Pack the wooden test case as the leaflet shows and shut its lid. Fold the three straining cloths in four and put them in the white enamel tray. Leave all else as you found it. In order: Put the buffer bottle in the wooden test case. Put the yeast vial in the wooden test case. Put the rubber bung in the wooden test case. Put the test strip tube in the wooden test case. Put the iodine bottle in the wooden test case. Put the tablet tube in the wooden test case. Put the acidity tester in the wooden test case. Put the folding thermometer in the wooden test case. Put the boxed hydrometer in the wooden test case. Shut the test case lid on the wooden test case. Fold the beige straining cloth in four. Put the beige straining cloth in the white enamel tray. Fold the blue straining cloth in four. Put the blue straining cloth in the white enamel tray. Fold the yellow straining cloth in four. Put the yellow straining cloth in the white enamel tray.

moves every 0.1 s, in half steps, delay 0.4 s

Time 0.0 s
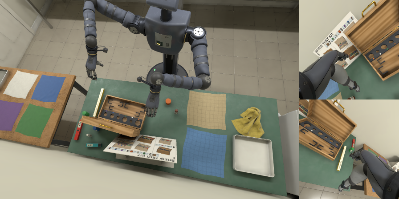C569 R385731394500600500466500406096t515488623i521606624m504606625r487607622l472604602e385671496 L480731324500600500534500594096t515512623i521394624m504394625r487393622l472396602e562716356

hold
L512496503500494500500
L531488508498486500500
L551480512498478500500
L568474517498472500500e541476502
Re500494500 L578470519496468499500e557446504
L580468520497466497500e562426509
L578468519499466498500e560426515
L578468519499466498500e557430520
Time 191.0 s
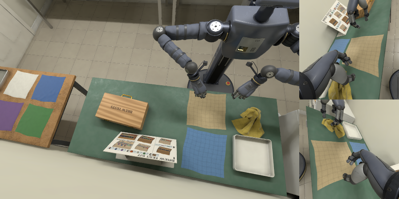C569 R561747352500600500558500418035t515524624i523574625m506573625r490540566l478539559e499693435 L622747346500600500582499557033t515475623i523428625m507427625r490460565l478461559e720697334

R496562534 L487564528e478546505
R496564534 L486564525e475548508
R494562532500502500500 L486562523e477548511
R495558521 L491558518e485542513
R497552512 L496552509e493534513
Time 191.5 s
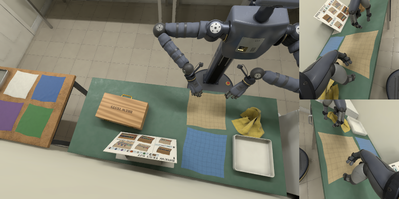C569 R559765362500600500557500418036t515522624i523573626m506573625r490540566l479539559e499692441 L619765354500600500581500559035t515478624i523428625m507428626r490460566l478461560e713710334

R501542506 L498542501e498524510
R500530502 L500530500
R500514500 L500514502
R500504500 L502504500500498500500
hold
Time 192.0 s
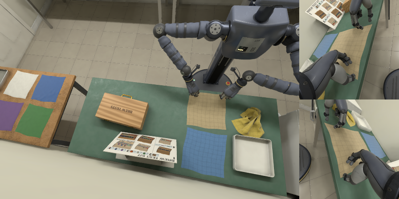C569 R558781368500600500556500417036t515522624i523573626m506573625r490540566l479539559e499693441 L616781358500600500581500559036t515478624i523428625m507428626r490460566l478461560e709722337

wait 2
R500502500 L500502500
R500506500 L500506500
R502508500 L500508500
R502506500 L500508500
R500508500 L502510500
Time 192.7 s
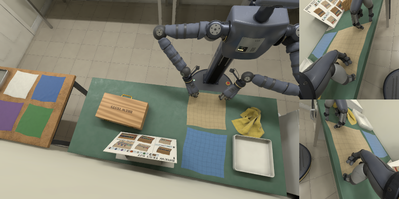C569 R558784368500600500556500417036t515522624i523573626m506573625r490540566l479539559e499695439 L616784358500600500580500559036t515478624i523428625m507428626r490460566l478461560e709724338

hold
Ri501501500
Rt500500501
hold
Lt500501500m500499500
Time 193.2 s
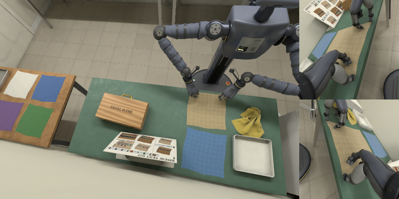C569 R558785368500600500556500417036t515521624i523572625m506572625r490540566l479539559e499695439 L616785358499600500580500559036t515479624i523428625m506428625r490460566l478461560e709725338

Rt500504500i500497500m500497500 Lt500496500i501503500m500504500
R498506501t500505500i500496500m500496500 L500508500i500504500
Ri500496500m500496500 L500506500m500504500
R498506500t501506500i500495500m500496500 Lt500495500i500504500m500505500
Rm500496500 Li500504500
Rt501506500i499495500m500496500 L502506499t500496500i500505500m500505500
Rt500505500i499494500m500496500 Lt501496500i500505500m500505500
Rt500505500i499494500m500496501 Lt500496500i500506500m500505500
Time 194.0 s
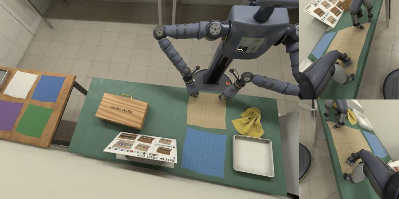C569 R558784368500600500556500417031t514524625i524570625m506569625r490540566l479539559e499696439 L616785358500600500580500559031t515477624i524430625m507431625r490460566l478461560e709725338

Rt500505499i500493499m500496500 L502506500t500496500i499507500m500505500
Rt500505500i500497499m500495500 Lt500496500i499502499m500505500
Rt500504500m500494500 Lt500496500m500505500
Rt500504500m500495500 L504508501t500496500m500505500
Rt500505500m500494500 L502508500t500496500m500505500
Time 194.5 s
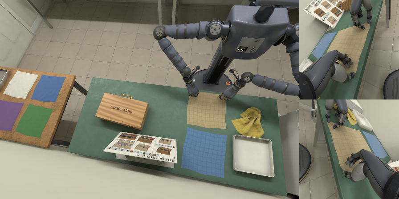C569 R559784368500600500557500418019t515531625i524566626m506563625r490540566l479539559e499696439 L616784358499600500580501559020t515471624i525433626m507439625r490460566l478461560e709725338

Rm500494500 Lt500495500m500506500
Rt500504500m500499500 Lt500495500i500499500m499500500
R496508501t500505500 L504510501500500498500t500495500
Rt500506500 Lt500494500
L502508499t500495500
